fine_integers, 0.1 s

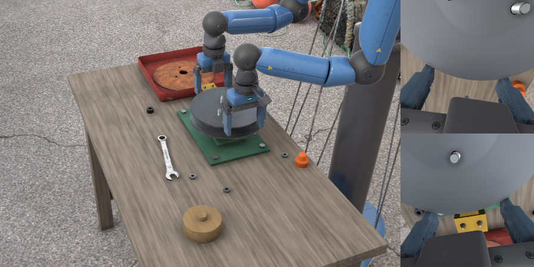R 386 -156 126, 0 -1 -100, 100 -1 0, 94. L 388 79 125, -1 1 -100, -100 1 1, 94. Base. Camera 980 1178 994, -31 -75 -58, -93 38 1
38554,-15637,12591,22207,22037,-120,9400,38792,7875,12549,-22064,22332,287,9400,0,0,0

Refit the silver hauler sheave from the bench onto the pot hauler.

38516,-16167,12564,22358,22131,36,9382,38869,8307,12522,-22108,22463,21,9400,1,-7,-1
